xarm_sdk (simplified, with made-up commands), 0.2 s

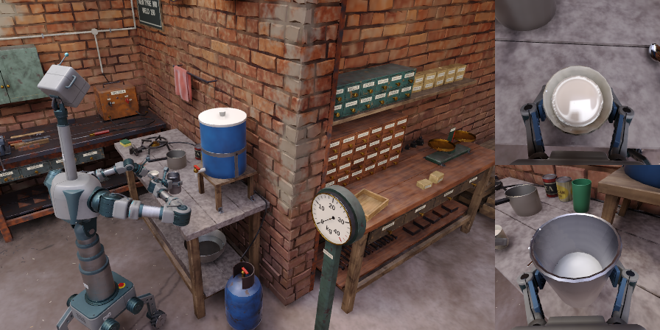R 551 -168 163, 91 18 -38, 20 -98 1, 77. L 673 156 39, 68 -30 -67, -40 -92 0, 71. Base. Camera -798 -1581 1313, 74 48 -48, 54 -84 -1
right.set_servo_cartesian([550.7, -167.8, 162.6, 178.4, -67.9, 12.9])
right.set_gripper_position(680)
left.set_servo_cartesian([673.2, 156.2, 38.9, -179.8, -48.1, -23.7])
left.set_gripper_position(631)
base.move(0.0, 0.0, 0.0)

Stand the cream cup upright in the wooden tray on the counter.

right.set_servo_cartesian([550.6, -167.6, 163.2, 178.4, -67.9, 12.9])
right.set_gripper_position(598)
left.set_servo_cartesian([672.9, 156.2, 38.3, -179.8, -48.0, -23.7])
left.set_gripper_position(580)
base.move(-0.2, 0.1, 0.0)
